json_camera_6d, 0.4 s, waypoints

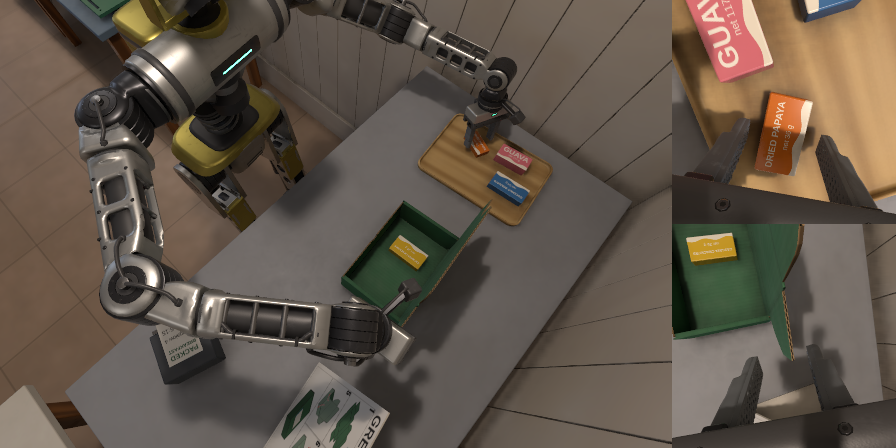R 97 187 662, 36 25 90, 76 48 -44, 42. L 408 -242 1059, 8 55 83, -93 34 -13, 63. Base. Camera 926, 0 -38 -92
{"right": {"position": [0.097, 0.187, 0.662], "rotation": [0.538, -0.843, 0.019, 0.761, 0.475, -0.441], "gripper": 0.042}, "left": {"position": [0.408, -0.242, 1.059], "rotation": [0.356, 0.763, -0.540, -0.931, 0.339, -0.135], "gripper": 0.063}, "base": [0.000, 0.000, 0.000]}

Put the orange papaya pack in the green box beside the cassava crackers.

{"right": {"position": [0.097, 0.187, 0.662], "rotation": [0.538, -0.843, 0.019, 0.761, 0.476, -0.441], "gripper": 0.042}, "left": {"position": [0.409, -0.236, 1.073], "rotation": [0.355, 0.762, -0.541, -0.931, 0.340, -0.132], "gripper": 0.063}, "base": [0.000, 0.000, 0.000]}
